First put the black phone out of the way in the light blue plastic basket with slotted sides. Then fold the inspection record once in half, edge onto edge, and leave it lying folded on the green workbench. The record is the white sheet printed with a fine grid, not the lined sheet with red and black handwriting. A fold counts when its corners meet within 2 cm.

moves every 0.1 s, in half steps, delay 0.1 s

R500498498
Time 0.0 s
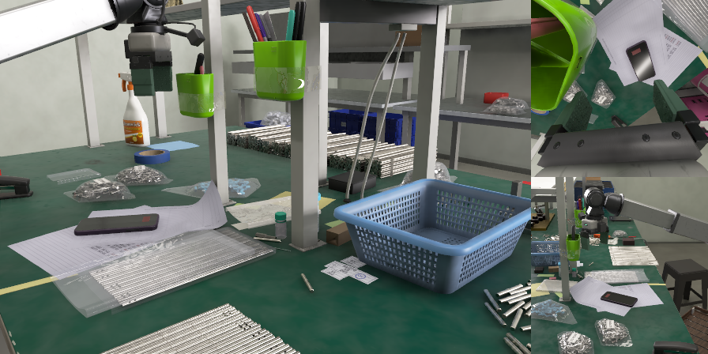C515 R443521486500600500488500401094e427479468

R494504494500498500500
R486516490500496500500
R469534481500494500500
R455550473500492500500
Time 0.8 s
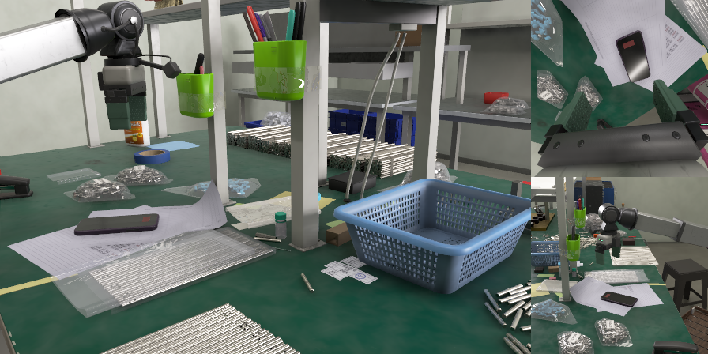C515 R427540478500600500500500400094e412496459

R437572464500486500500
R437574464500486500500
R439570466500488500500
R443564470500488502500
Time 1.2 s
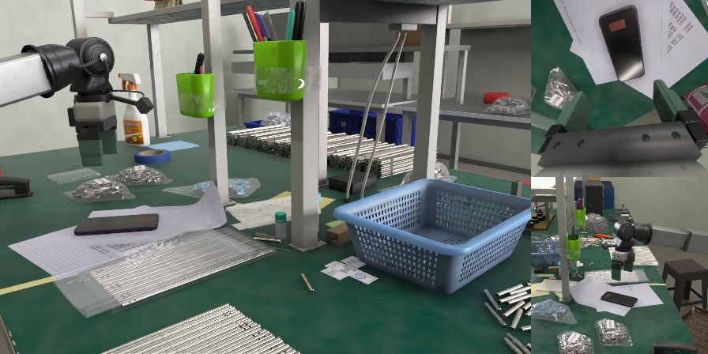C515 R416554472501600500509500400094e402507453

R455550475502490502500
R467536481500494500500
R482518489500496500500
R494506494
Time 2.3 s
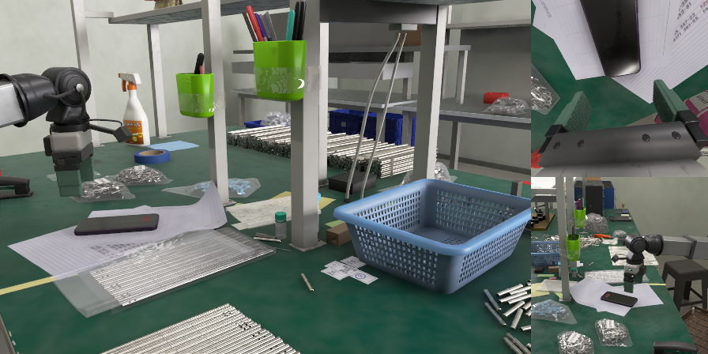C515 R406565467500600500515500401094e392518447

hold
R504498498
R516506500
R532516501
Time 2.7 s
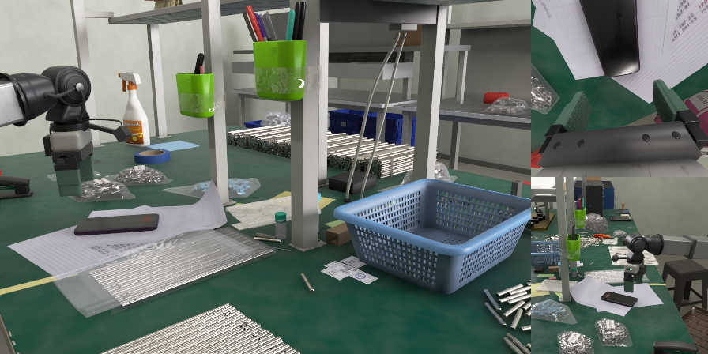C515 R407565467500600500515500401094e393519447

R554528502
R568538502
R568548502
R556556500500498500500
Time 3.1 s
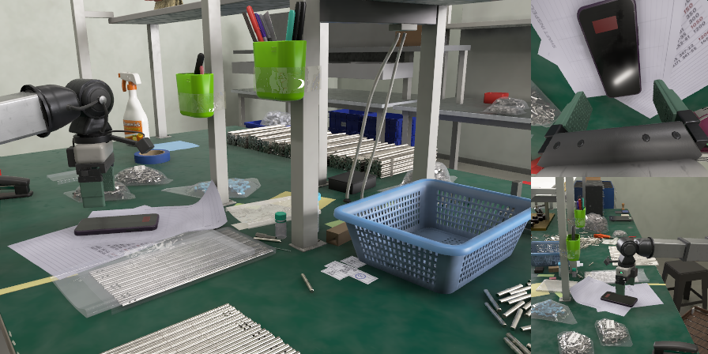C515 R418572467500600500515500401094e401523448

R534556499
R512552500
R502538498
R500526498
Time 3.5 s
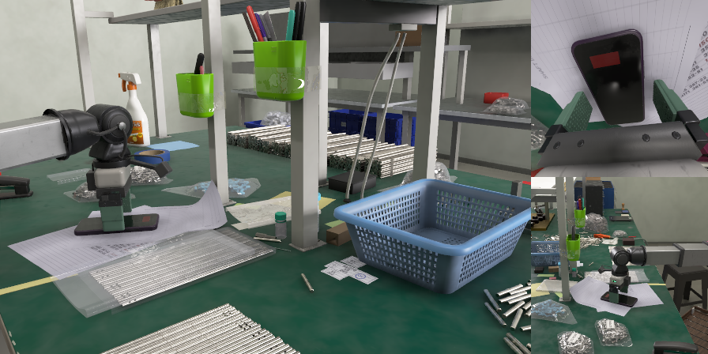C515 R424583468500600500516500401094e408534448

R500512498
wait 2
R500498500
R500494500502500500490
R500494498502500500490
R500494498500500500468
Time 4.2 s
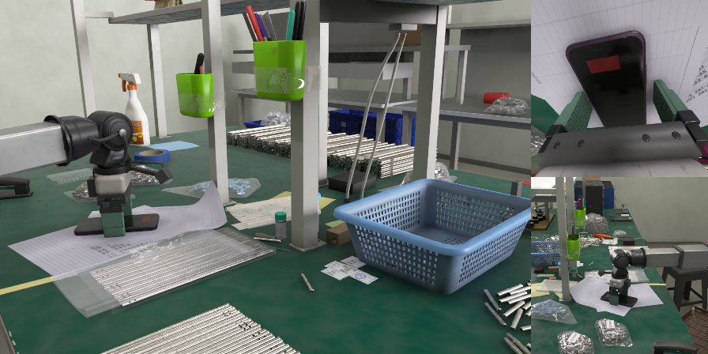C515 R424585468500600500516500401094e408536448

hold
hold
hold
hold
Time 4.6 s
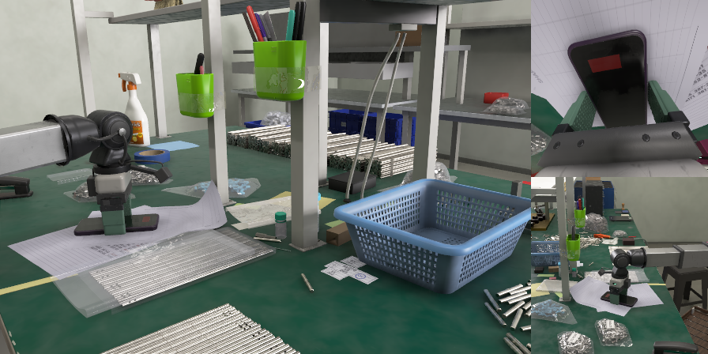C515 R424585468500600500516500401077e408536448

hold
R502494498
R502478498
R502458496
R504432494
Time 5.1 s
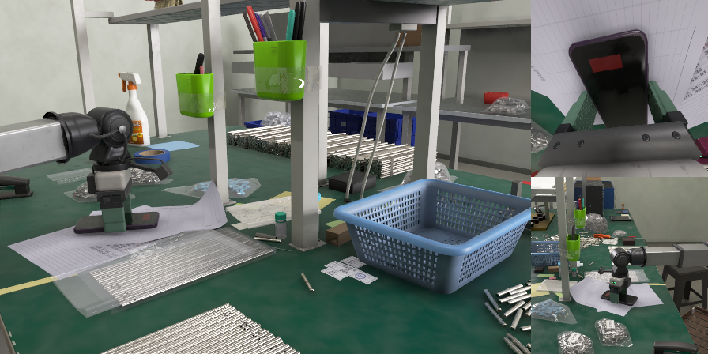C515 R424581468500600500516500401077e408533448

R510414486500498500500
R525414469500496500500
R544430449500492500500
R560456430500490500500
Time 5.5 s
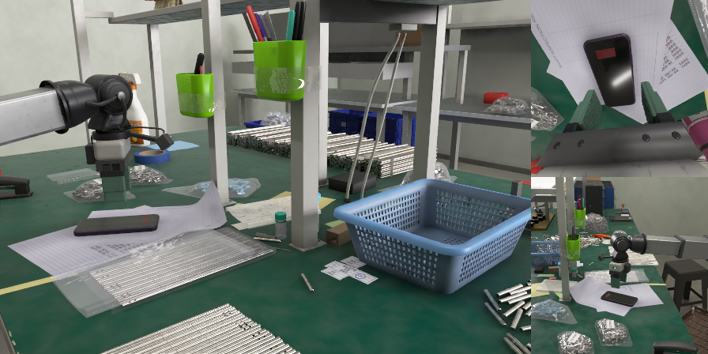C515 R428567463500600500518500402062e410522446

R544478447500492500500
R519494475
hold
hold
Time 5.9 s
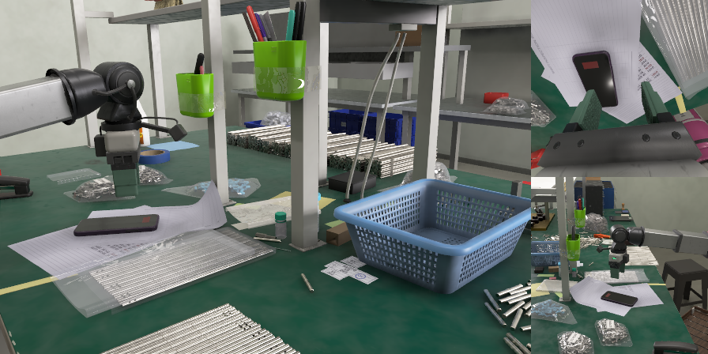C515 R435563455500600500523500403062e417517437

R498498500500500500508
R490504510500502500500
R477514523500504500526
R463526539500508500500
R453538547500510500506
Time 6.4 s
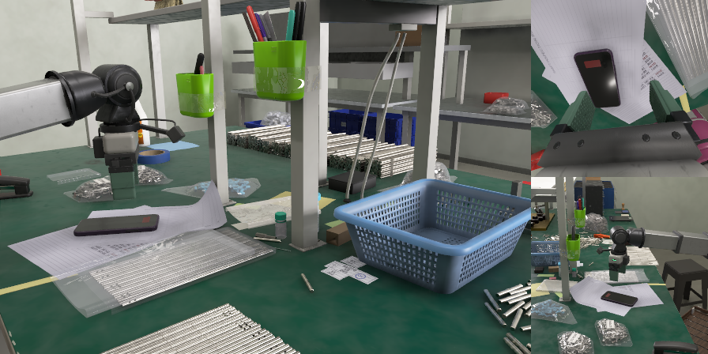C515 R432565459500600500521500402088e414520442

R459550543502508500500
R473560527502506500500
R486560512
R496554502
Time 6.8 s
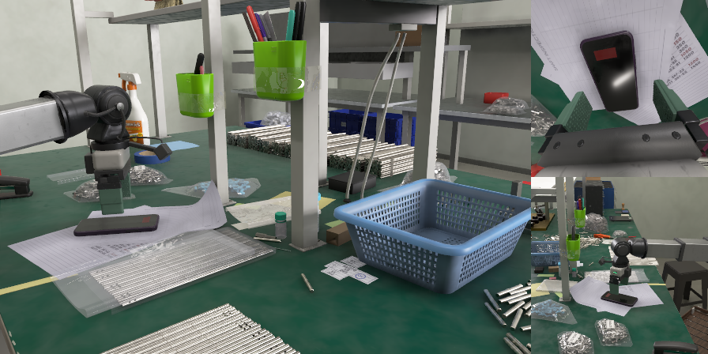C515 R425575466500600500516500401094e408527447

R502542498
R502528498
R500512498
hold
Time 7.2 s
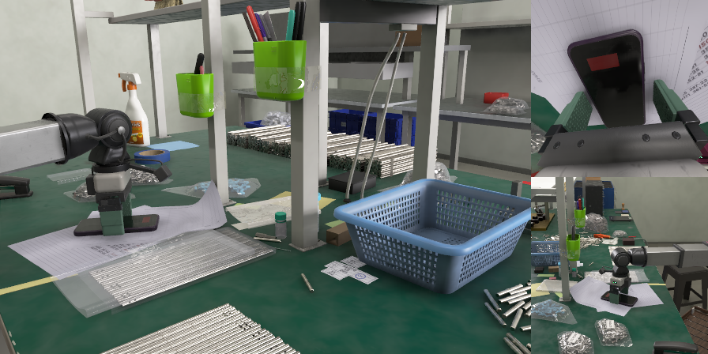C515 R424585467500600500515500401094e408536447

hold
hold
R502498500500500500468
hold
hold
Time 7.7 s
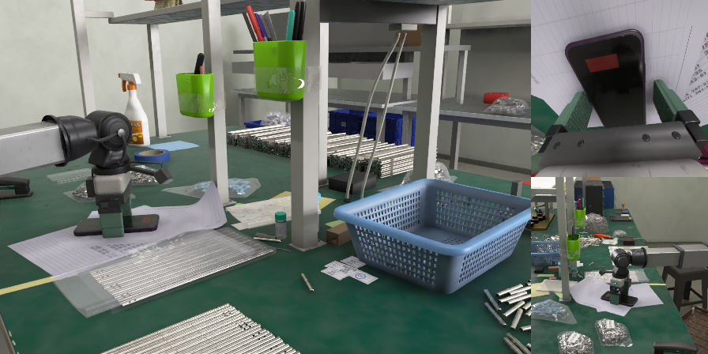C515 R424585467500600500515500401094e408536447

R500496498
hold
hold
R500494498
R500478498
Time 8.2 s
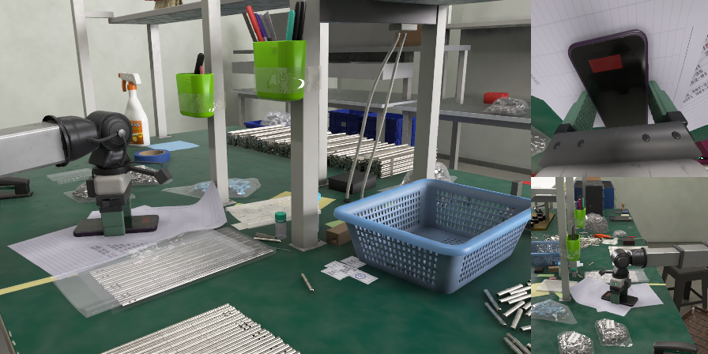C515 R424585467500600500515500401077e408536447

R502458498
R504432494
R510414486500498500500
R525412469500496500500
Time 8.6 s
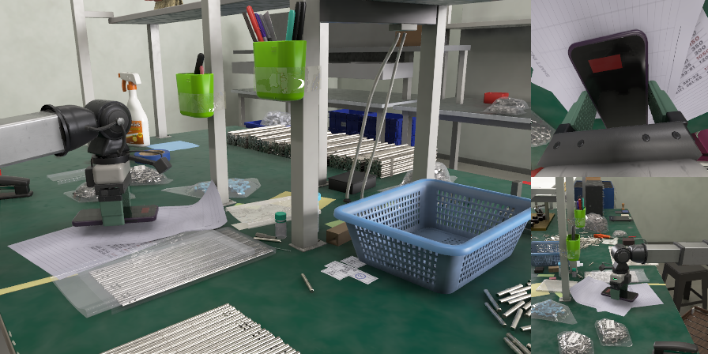C515 R425576466500600500515500401077e409526446

R544426451500492500500
R560452432500488500500
R570472420500488500500
R573486414500488500500
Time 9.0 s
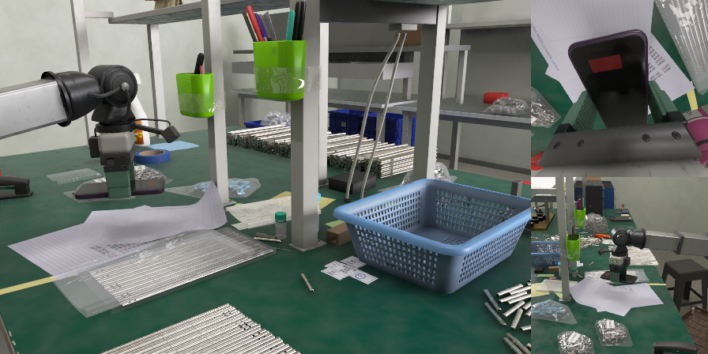C515 R434563455500600500522500402077e419516435

R575488414500486500500
R575488414498486500500
R575488414498486498500
R577490412500486498500
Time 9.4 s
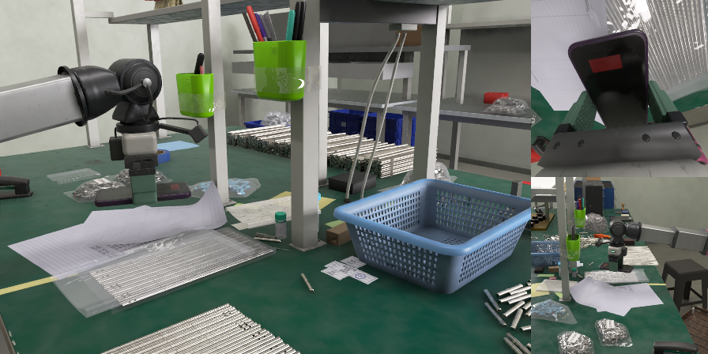C515 R450561437499600500531500405077e432515420

R577490412500486500500
R577488414500486500500
R577488416500486500500
R579488417500486498500
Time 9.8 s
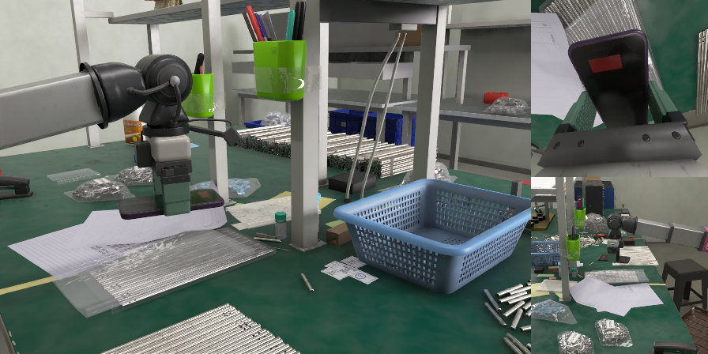C515 R464560422500600500540501408077e443514408

R584490421498486498500
R590490429498486500500
R596490439500488500500
R603490451500488500500
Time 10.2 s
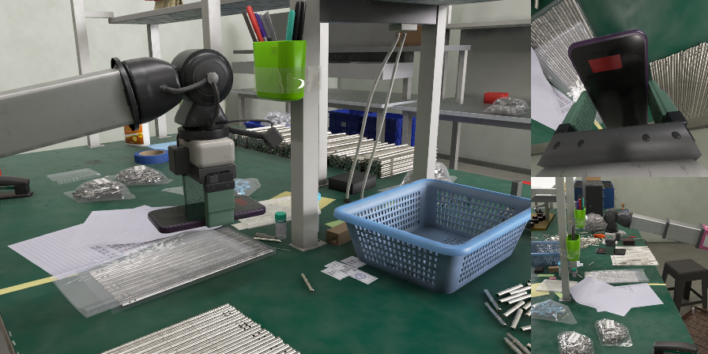C515 R481558406500600500549500413077e459513395

R607490463500488500500
R613492480500488500500
R614492494500490498500
R612494511500492498500
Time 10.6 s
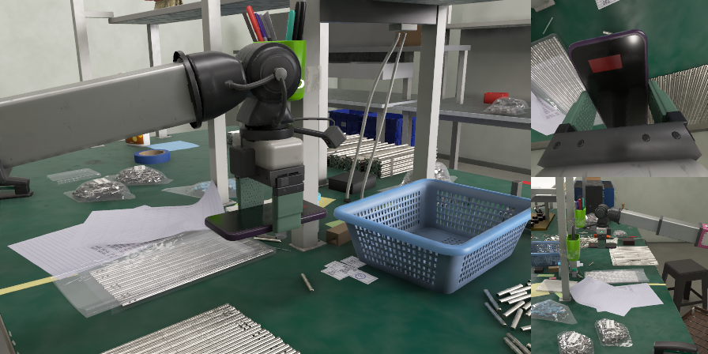C515 R503557398499600500556501417077e481511389

R611496523500494500500
R607498535500494500500
R605496543500494500500
R602496551
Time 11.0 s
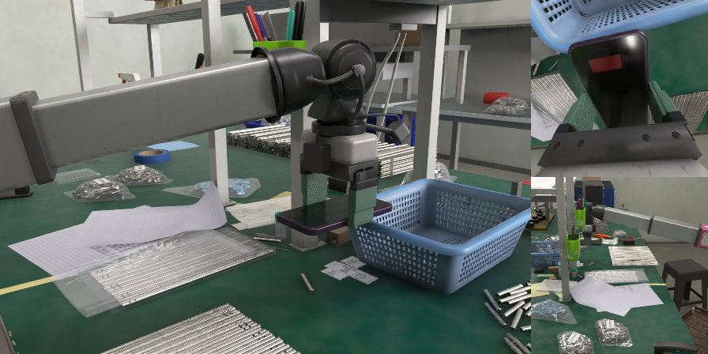C515 R526557402500600500560500420077e503510393

R600496555500496500500
R596498557
R596498557500496498500
R594496555
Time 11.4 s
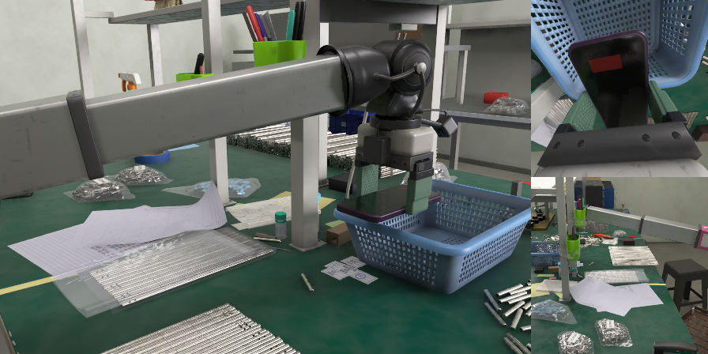C515 R550557415499600500563500422077e529510408

R586496549502498500500
R565496536502498500500
R543498523
R520496509
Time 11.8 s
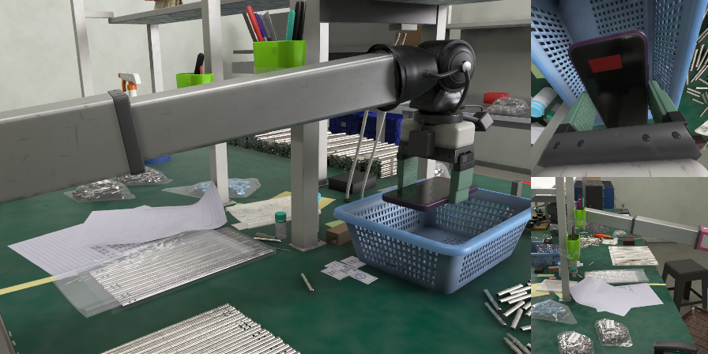C515 R565557424500600500564500423077e542510415

R508496502
hold
hold
R506508504
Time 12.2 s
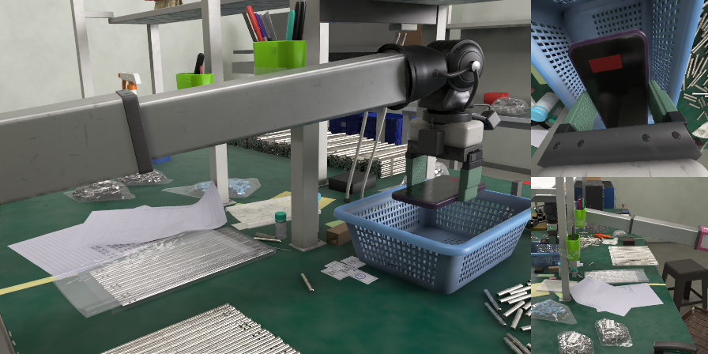C515 R567557426500600500565500424077e544510416

R512522512
R514544514
R512560510
R508572504
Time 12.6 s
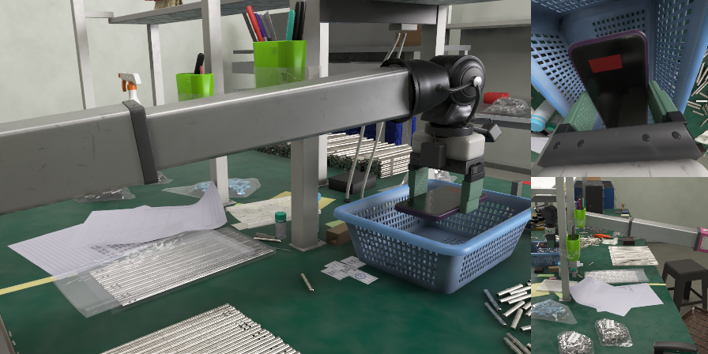C515 R570567428500600500565500424077e547518419

R502574502
R498564498
R500548498
R500534498
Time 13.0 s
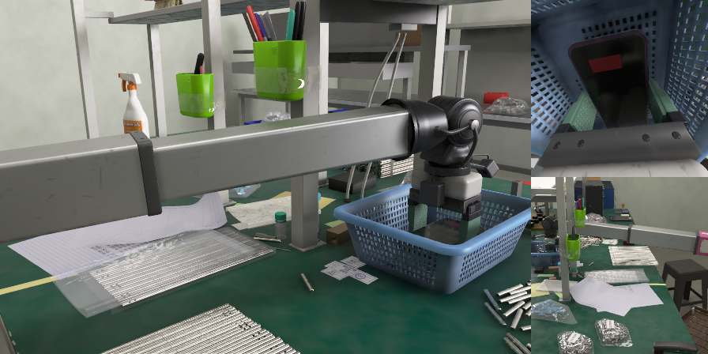C515 R570580429500600500565500424077e547529419

R500522498
R500508498
R500500498500500500514
hold
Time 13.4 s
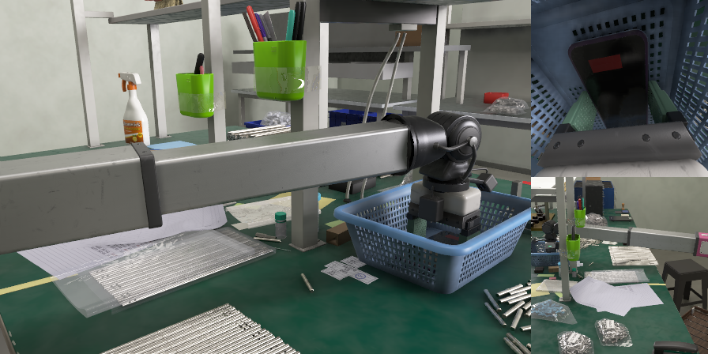C515 R570584429500600500565500424077e547535419

hold
hold
hold
hold
R500480500
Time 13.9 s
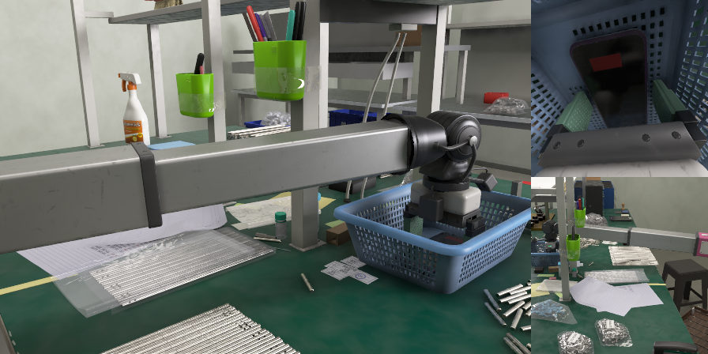C515 R570584429500600500565500424091e547535419

R500456498
R500428498
R498408498
R492398494
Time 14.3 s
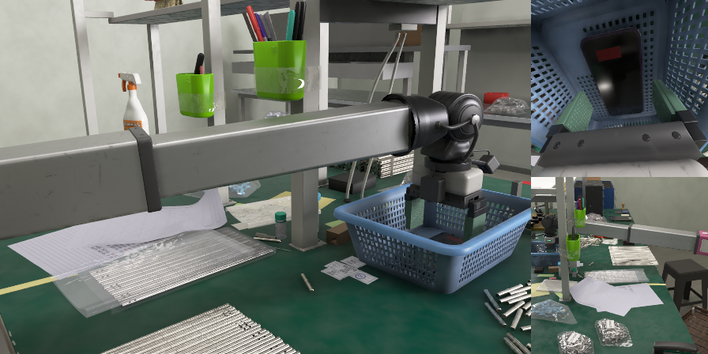C515 R570571429500600500565500424091e547523419

R482402487500498500500
R453430467500496500500
R422460452500494500497
R404484441500492500500
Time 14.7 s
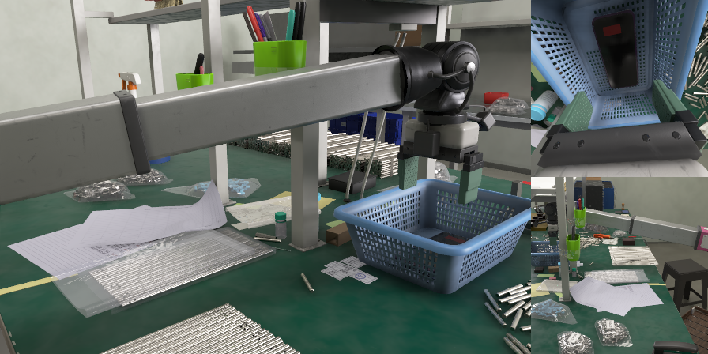C515 R561557423500600500566500425090e538510413

R402494439500492500496
R402498437500492500500
R400498437500492500500
R400498439500492500500
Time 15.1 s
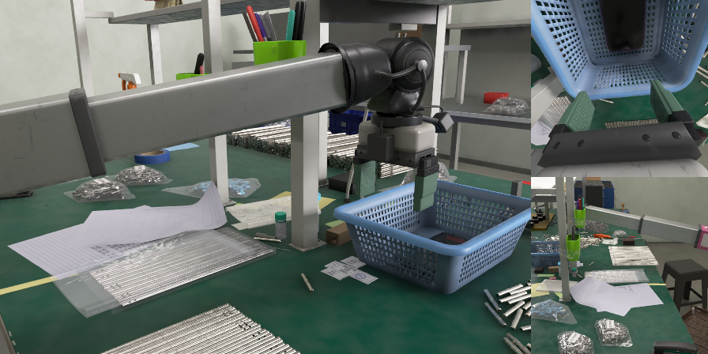C515 R543556412500600500570500429086e523510404

R400498441500492502496
R398498445500490502500
R394498451500488500496
R391498461500486500500
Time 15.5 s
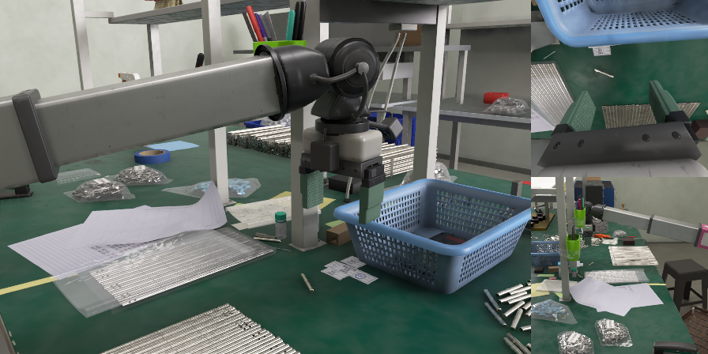C515 R522556401500600500575500434078e502510393

R387498473500484502495
R386498494500480502500
R388498511502474502495
R395498535502472504500
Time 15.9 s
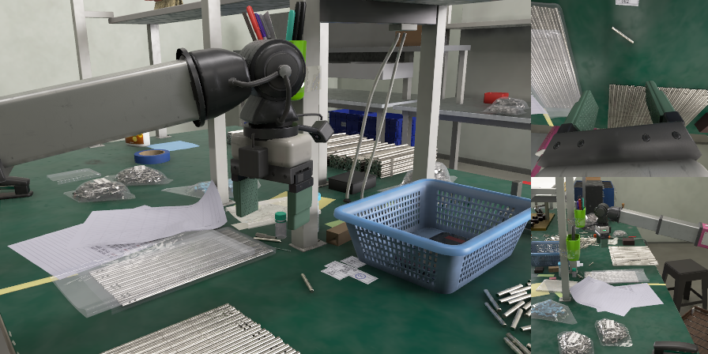C515 R496556398499600501584501446068e473511388

R402498553502470504494
R414498575502468504500
R425498584502468504494
R435500594502468504500
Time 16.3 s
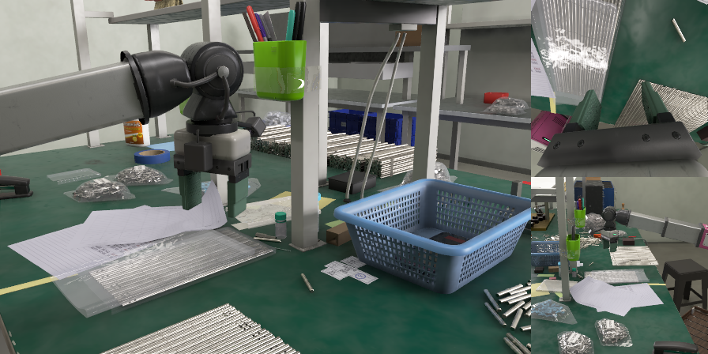C515 R477556412496600501594504466056e457511399

R439500598502468506495
R445502600502470508500
R451504602500470510494
R459508605500470510500
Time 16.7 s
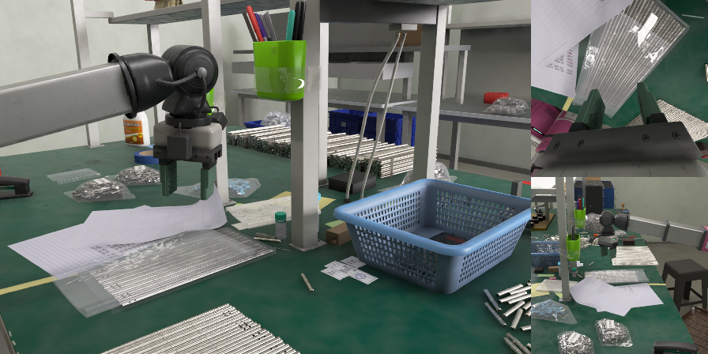C515 R467557430492600501599508485045e451511413

R467508609502472512496
R477510605502474514500
R485512597500476514500
R492510574500482510500
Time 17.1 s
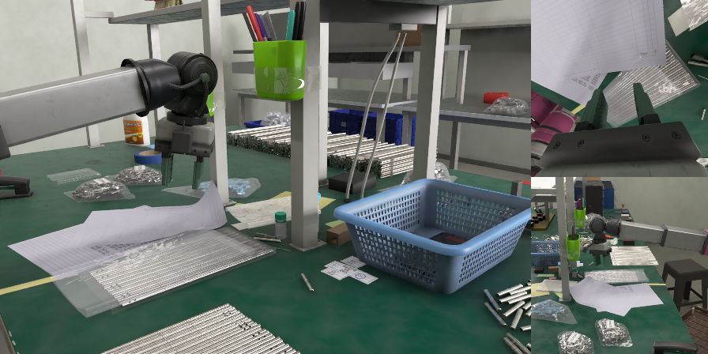C515 R460560455482598498598518508041e449514440

R497506548500490508500
R499500522500496504500
hold
hold
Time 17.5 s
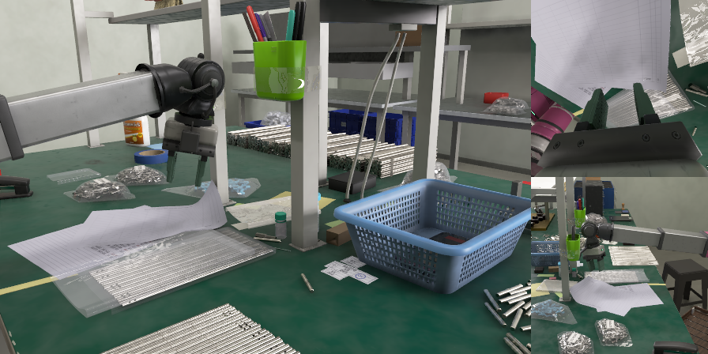C515 R459561462479598497597521512041e451516447

hold
R512502504500500502497
R526508511500498506500
R545516519500498510500
R557522524498498512500
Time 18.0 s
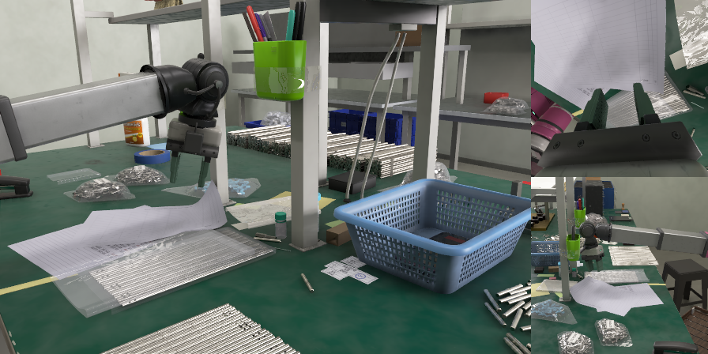C515 R463563463477597497596523513038e457518449

R565528526498498514500
R559530526498498514500
R537540519498500512500
R510550510498500510497
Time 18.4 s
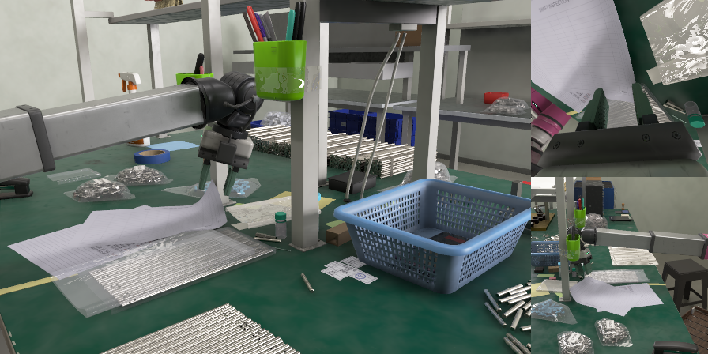C515 R474568468469595496594532514038e470523455

R490550500498500508500
R482544497
R482536495500500502500
R486524494
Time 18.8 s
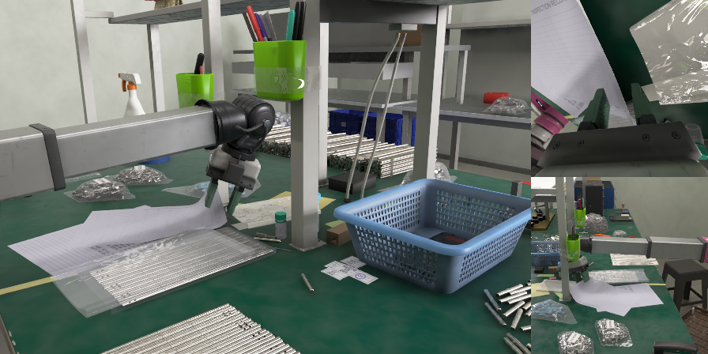C515 R473579470463593494592537513035e472533456

R492510496
hold
hold
R500496500500500500464
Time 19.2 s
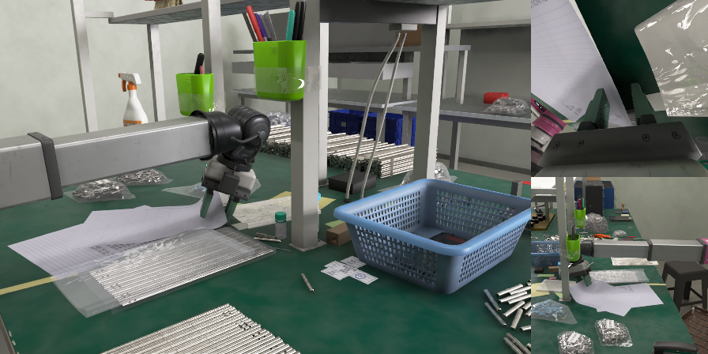C515 R471582469463593495592538513035e470537456

hold
R500498498
hold
hold
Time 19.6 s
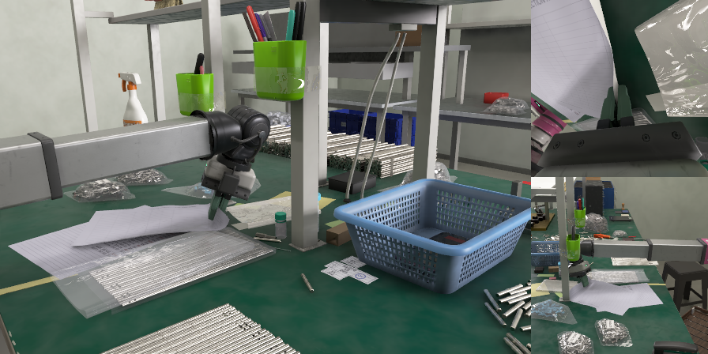C515 R471582469463593494592538513002e470537456

hold
R498490498502500494500
R494480498504500486500
R490468496503500476500
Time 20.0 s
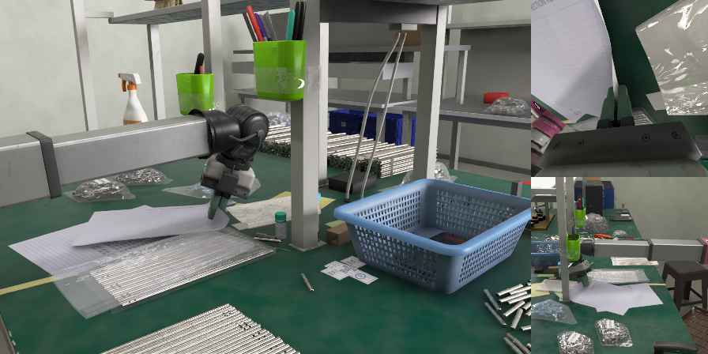C515 R471581469465594495593535514002e470536456

R486460496505500468500
R482456497505500462500
R480458495505500462500
R480458495507500462500
